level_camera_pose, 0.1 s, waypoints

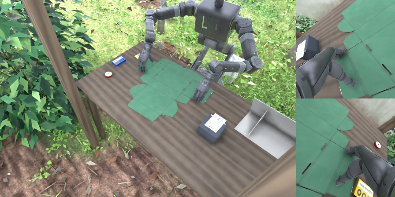R -9 1073 1206, 17 98 7, -61 16 -78, 96, tips 15 -12 123, 21 106 124, 4 110 124, -13 107 122, -28 103 103. L 341 1073 934, 3 98 18, 61 -16 78, 96, tips 15 12 123, 21 -106 124, 4 -108 125, -13 -107 122, -28 -104 102. Base. Camera 1898, -1 77 64, 100 1 0
R498768552517598507439516422096t500500500i500500500m500500500r500500500l500500500 L585768483503598518561484578096t500500500i500500500m500500500r500500500l500500500 B500500500

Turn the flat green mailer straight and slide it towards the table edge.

R499768553518598508439518423096t500501500i500500501m500491502r500499500 L587768484503598519561483577096m500504501 B427553471
